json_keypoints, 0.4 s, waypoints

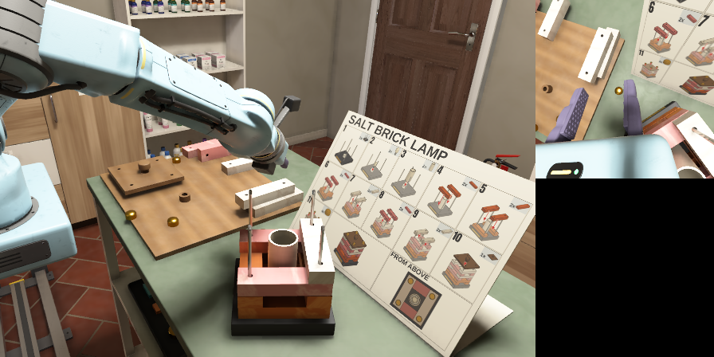R 555 -257 204, 65 38 -66, 52 -86 1, 49. Base. Camera 119 -842 544, 51 73 -46, 83 -56 2
{"arm": {"points": [477.4, -303.0, 282.9, 537.1, -227.9, 203.1, 572.8, -286.8, 204.0]}, "base": [0.0, 0.0, 0.000]}

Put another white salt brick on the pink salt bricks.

{"arm": {"points": [506.0, -149.0, 248.4, 581.9, -88.2, 170.2, 604.0, -153.4, 171.2]}, "base": [0.0, -0.1, 0.000]}
